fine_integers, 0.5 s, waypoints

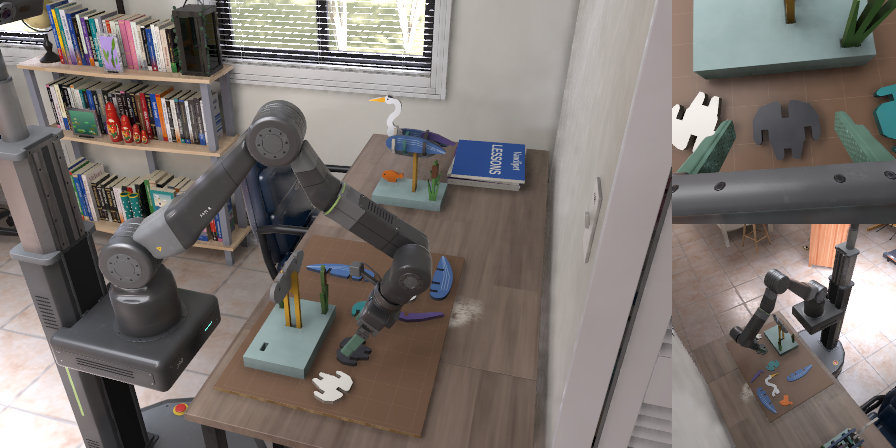R 531 75 68, -53 -1 -85, -1 100 0, 100. Base. Camera 835 -877 952, -29 81 -52, 95 32 -3
53103,7483,6752,139,-25852,69,10007,0,0,0

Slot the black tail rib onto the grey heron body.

52998,7553,2502,136,-25848,22,10007,-4,-3,0
